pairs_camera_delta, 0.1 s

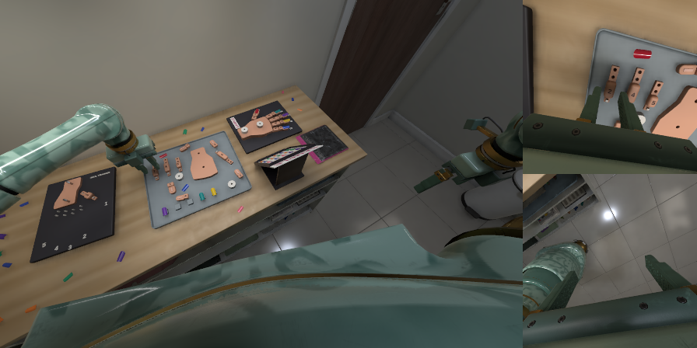R 476 26 464, 0 49 87, 98 -18 10, 110. L -376 -20 592, -1 49 87, 90 -37 22, 29. Base. Camera 548, 0 -49 -87

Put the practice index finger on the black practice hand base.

R: position x=+0 y=+0 z=+0 | L: position x=+0 y=+2 z=+3 rotation rx=+0.0 ry=+0.2 rz=+0.4 | base forward=+0 left=+0 turn_left=+0.0
